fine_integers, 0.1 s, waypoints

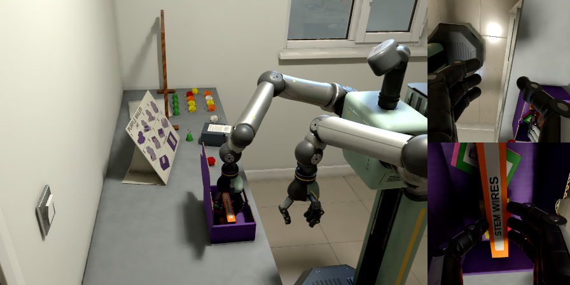R 586 15 75, -2 1 -100, -100 0 2, 23, tips 0 -22 145, 23 19 146, 0 18 146, -23 18 147. L 413 240 196, 0 1 -100, 100 0 0, 49, tips 0 34 145, 23 -33 146, 0 -32 146, -23 -32 146. Base. Camera 811 1121 981, -13 -86 -49, -99 14 1
58597,1494,7460,22129,-22206,-309,2312,0,-2245,14493,2303,1862,14626,0,1838,14606,-2303,1793,14688,41315,24018,19642,-22112,-22203,-61,4873,0,3442,14463,2303,-3251,14630,0,-3201,14647,-2303,-3239,14648,0,0,0

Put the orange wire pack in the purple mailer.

58583,1512,4837,22150,-22319,-255,861,0,-942,14088,2303,1205,14461,0,1164,14359,-2303,1079,14498,41282,24045,19645,-22118,-22207,-24,4988,0,3578,14454,2303,-3279,14635,0,-3142,14681,-2303,-3219,14626,35,17,-6
